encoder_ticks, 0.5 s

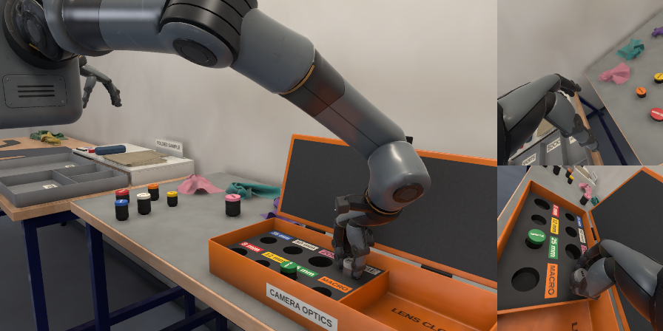R joints 20 88 -50 77 141 -53 -93, 434 -523 64, 0 -1 -100, 51 86 0, 24, tips 17 26 124, 25 65 125, 6 67 124, -14 43 56. L joints -29 59 41 135 68 -78 15, 408 455 318, 1 1 -100, -100 1 -1, 96, tips 17 13 122, 29 -106 123, 6 -107 125, -18 -107 121. Torso joints 791. Camera -159 -885 397, 67 71 -21, 73 -68 0
2276,3050,1476,2922,3650,1449,989,24,17,26,124,25,65,125,6,67,124,-14,43,56,1719,2716,2509,3587,2816,1156,2217,96,17,13,122,29,-106,123,6,-107,125,-18,-107,121,791

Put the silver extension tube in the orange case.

2275,3050,1476,2923,3650,1449,989,31,17,22,124,25,69,125,6,71,125,-14,43,56,1719,2716,2509,3587,2816,1156,2216,96,17,13,122,29,-106,123,6,-107,125,-18,-107,121,791
